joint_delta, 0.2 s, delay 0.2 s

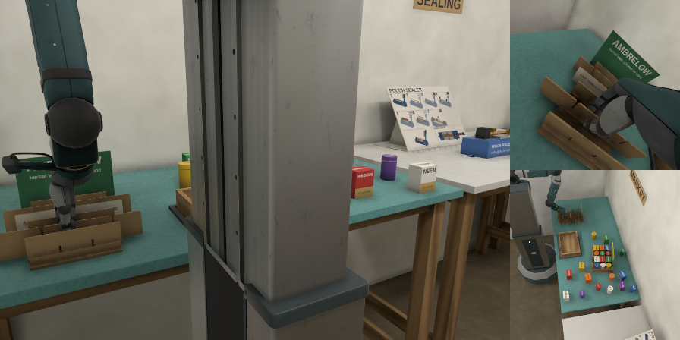R joints 83 84 118 -60 7, 124 -351 48, 8 0 -100, 2 -100 0, 13, tips 15 33 124, 21 61 126, 4 61 125. Torso joints 917. Base. Camera 104 383 322, -44 -86 -25, -89 46 0

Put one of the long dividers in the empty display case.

R500500500500500488t501508498i500495499m500495498 B500500500
